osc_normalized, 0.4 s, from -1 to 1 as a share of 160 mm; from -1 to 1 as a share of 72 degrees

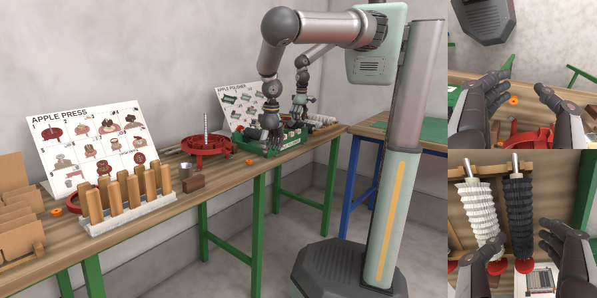R 370 -338 78, -1 0 -100, 36 93 0, 56, tips 0 -37 145, 23 36 146, 0 36 147, -23 36 147. L 355 283 103, 0 0 -100, 23 97 0, 40, tips 0 30 145, 23 -28 146, 0 -28 147, -23 -28 146. Base. Camera 41 1343 499, 41 -85 -34, -90 -43 -1

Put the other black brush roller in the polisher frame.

[0.000, -0.002, -0.155, 0.000, 0.000, 0.000, 0.16, 0.000, 0.017, 0.000, 0.000, -0.018, 0.000, 0.000, -0.018, 0.000, 0.000, -0.012, 0.000, 0.000, 0.000, 0.000, 0.000, 0.000, 0.000, 0.36, 0.000, 0.000, 0.000, 0.000, 0.000, 0.000, 0.000, 0.000, 0.000, 0.000, 0.000, 0.000, 0.000, 0.000, 0.000]
